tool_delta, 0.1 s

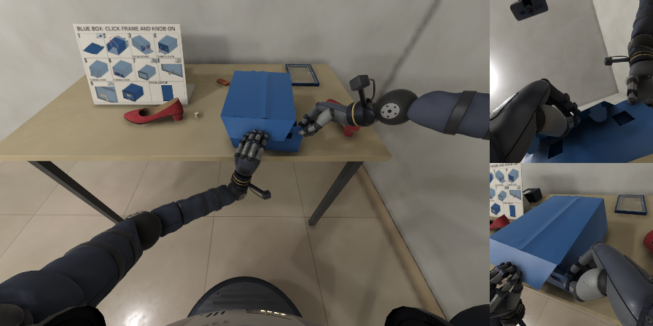R 170 354 430, -67 74 -5, -7 1 100, 0, tips 14 39 124, 20 50 125, 2 49 125, -11 43 119, -27 49 110. L 54 361 408, 37 -61 70, 5 77 64, 0, tips 16 -40 124, 23 -50 125, 4 -52 125, -12 -51 122, -27 -50 110. Base. Head 0 50. Camera 458, 0 76 64, 100 0 0

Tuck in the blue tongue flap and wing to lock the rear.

R500500500500500500500t503533482i499482491m503488493r500500500l500500500 L500508499513499503501t504467482i496516492m500508496r501506497l501503499 B500500500 E501500
